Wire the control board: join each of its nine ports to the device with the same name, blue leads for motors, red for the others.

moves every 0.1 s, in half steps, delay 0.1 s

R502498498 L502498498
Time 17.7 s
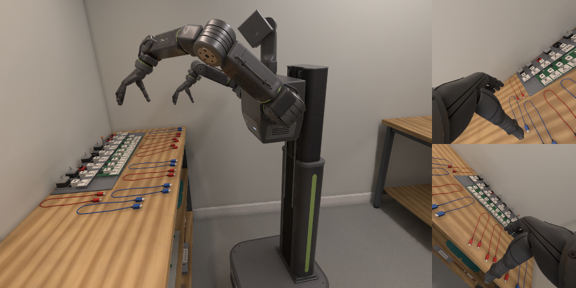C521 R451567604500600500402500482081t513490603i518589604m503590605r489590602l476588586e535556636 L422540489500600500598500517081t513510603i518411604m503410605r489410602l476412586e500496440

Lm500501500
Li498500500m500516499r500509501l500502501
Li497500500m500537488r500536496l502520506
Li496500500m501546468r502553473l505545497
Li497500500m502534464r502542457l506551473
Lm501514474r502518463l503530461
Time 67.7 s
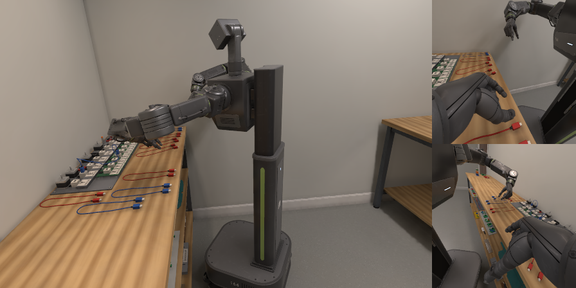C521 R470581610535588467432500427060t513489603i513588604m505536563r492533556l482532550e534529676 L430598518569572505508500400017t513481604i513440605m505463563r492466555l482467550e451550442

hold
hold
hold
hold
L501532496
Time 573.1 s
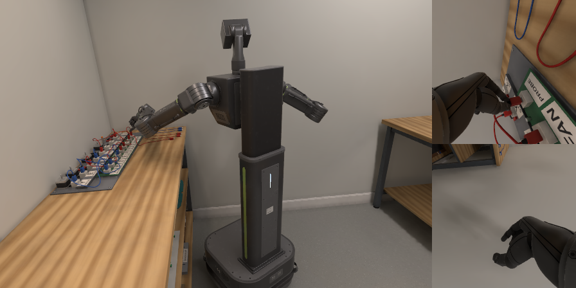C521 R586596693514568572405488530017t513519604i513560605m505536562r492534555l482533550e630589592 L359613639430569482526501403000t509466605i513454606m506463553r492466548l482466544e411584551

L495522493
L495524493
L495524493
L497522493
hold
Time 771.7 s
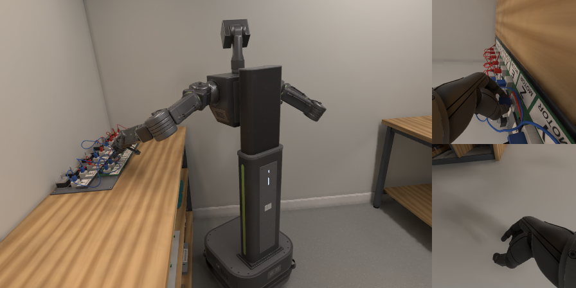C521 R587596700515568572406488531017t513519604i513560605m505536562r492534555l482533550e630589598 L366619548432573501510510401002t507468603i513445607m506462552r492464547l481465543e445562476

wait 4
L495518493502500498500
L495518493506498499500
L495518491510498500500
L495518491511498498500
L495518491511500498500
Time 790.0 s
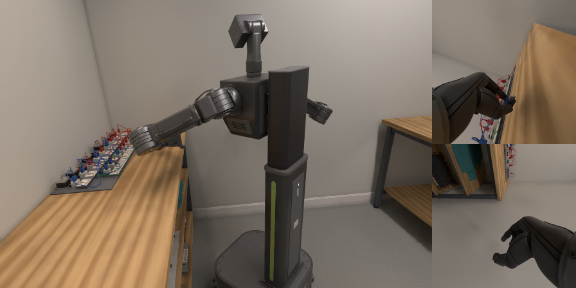C521 R563596668495568573401488505017t513519604i513560605m505536562r492534555l482533550e633589582 L413622577438574528524551417001t512471604i514452606m505462553r492464547l482465543e429576476

L501522496510500504500
L501516496
L502510498
L502504498502502500500
hold
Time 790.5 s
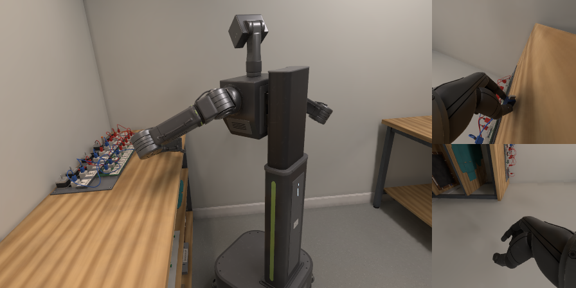C521 R563596668495568573401488505017t513519604i513560605m505536562r492534555l482533550e633589582 L413625577437571531523555420001t512471604i514452606m505462553r492464547l482465543e430579476

hold
hold
L501498496490498496500t503486495i502514494
L501498494479498494500t501495499i501505499
L504496490471498491500t500501500i500499500
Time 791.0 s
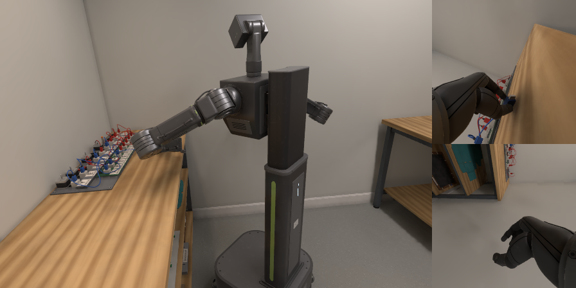C521 R563596668495568573401488505017t513519604i513560605m505536562r492534555l482533550e633589582 L413625577438572530523554419002t513471604i513452606m505462553r492464547l482465543e430579476

L507494485467500490500i500499500
L505494481469500491500t500502500i500499500
L506494479473500491500t500502500i500498500
L507498481479500494500t500505499i499494499m500500501r500501501l500500501
L507498483485500495500t500504500i499495499m500499503l501502502
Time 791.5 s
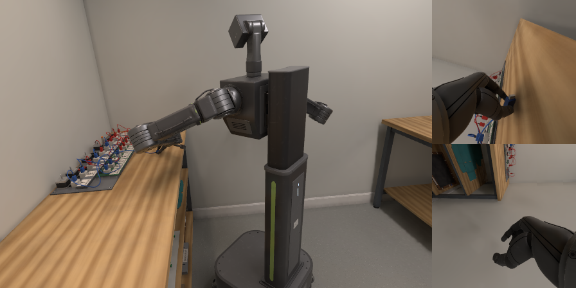C521 R563596668495568573401488505017t513519604i513560605m505536562r492534555l482533550e633589582 L414625574442580514526535410006t512475605i513449606m505462553r492464547l482465543e428574477

L505500485490500496500t500502500i499497499m500501506r500501505l500502504
L502500486492500497500t500499500m500501503r500501504l500501503e496488499
Lm500502504e496488501
Li500501500m500500504r500501503l500500501
Lm500500504l500500501
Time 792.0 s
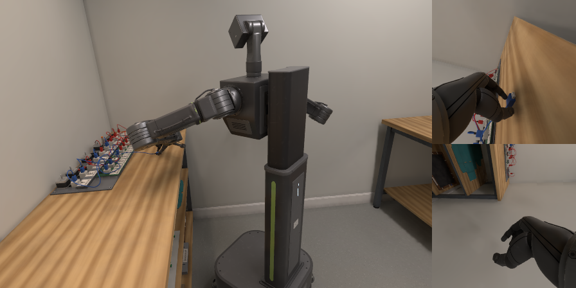C521 R563596668495568573401488505017t513519604i513560605m505536562r492534555l482533550e633589582 L415625571444582509527528408009t512476604i513445605m505464560r492466552l482467547e427571476

Lm500500502r500501502l500500501
Lm500500501r500500502l501500501
Ll501500503
Ll500500501
Ll500500501
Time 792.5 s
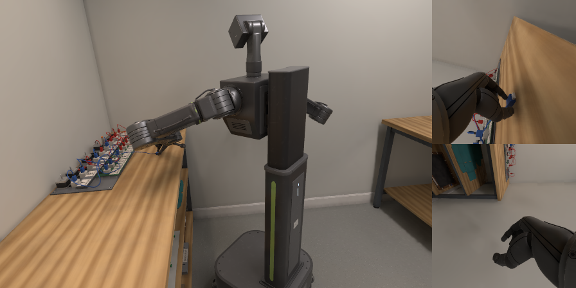C521 R563596668495568573401488505017t513519604i513560605m505536562r492534555l482533550e633589582 L415625571444582509527528408009t512476604i513446605m505464562r492467555l482467549e427571476

L500488498501500496500t500505500i500495500
L498466498500502486500
L492454497502506474500
L488460498502508462500
L484472497503508456500
L482482499504508452500
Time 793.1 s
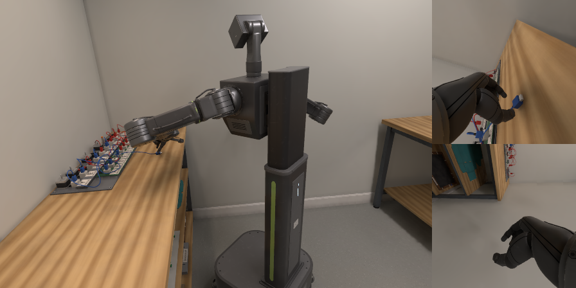C521 R563596668495568573401488505017t513519604i513560605m505536562r492534555l482533550e633589582 L414620571457589510528524407016t512481604i513441605m505464562r492467555l482467550e426565473

L480486499504510452500
L478488498504510452500
L478488496504510452500
L480490499504508452500
L480490499504508452500
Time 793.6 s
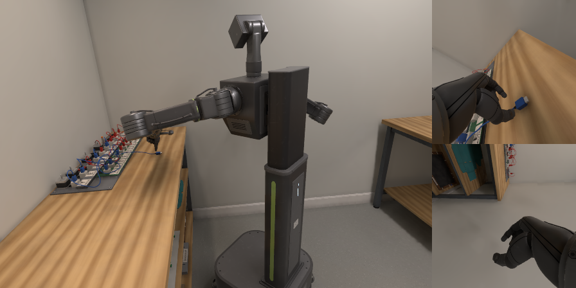C521 R563596668495568573401488505017t513519604i513560605m505536562r492534555l482533550e633589582 L411618571485598513528517406016t512481604i513441605m505464562r492467555l482467550e426559471

L478494500504508452500
L478496500504508452500
L480498501504508452500
L482500499504510452500
L484502499504510450500
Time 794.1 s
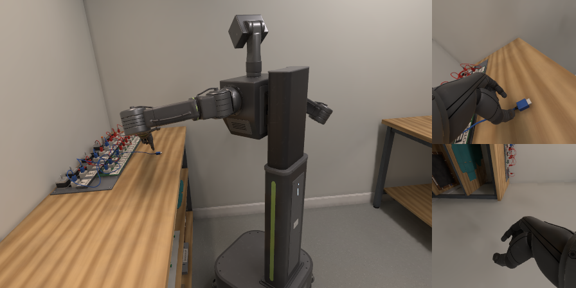C521 R563596668495568573401488505017t513519604i513560605m505536562r492534555l482533550e633589582 L408618571518597515528509404016t512481604i513441605m505464562r492467555l482467550e425557473

L484504499504510450500
L484506501506510450500
L484506501506510452500e501534555
L486506500505508456500
L488506500504508462500
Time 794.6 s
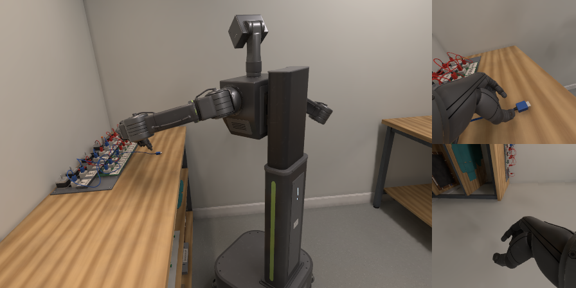C521 R563596668495568573401488505017t513519604i513560605m505536562r492534555l482533550e633589581 L405619571553583515523503403016t512481604i513441605m505464562r492467555l482467550e425566484

L490504498503506470500
L494504499502504478500
hold
hold
hold
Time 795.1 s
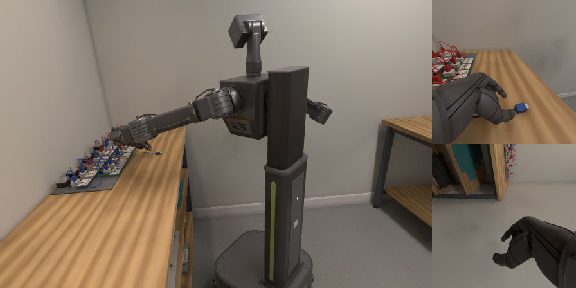C521 R563596668495568573401488505017t513519604i513560605m505536562r492534555l482533550e633589581 L404619572567573514520501402016t512481604i513441605m505464562r492467555l482467550e425569490

L500498498
hold
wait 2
L520518501500504500500
L537534506500506498500
L545544508
